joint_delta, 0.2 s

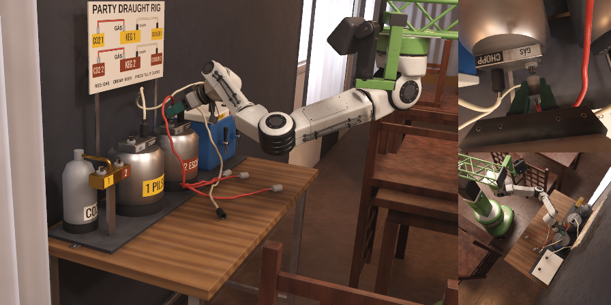R joints -31 68 66 93 -32 -67 -39, 1011 -159 281, 82 -20 -54, 24 97 0, 23. Torso joints 425. Camera 591 1581 696, 12 -95 -29, -99 -14 6

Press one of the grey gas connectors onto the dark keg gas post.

R497491503503507507497477
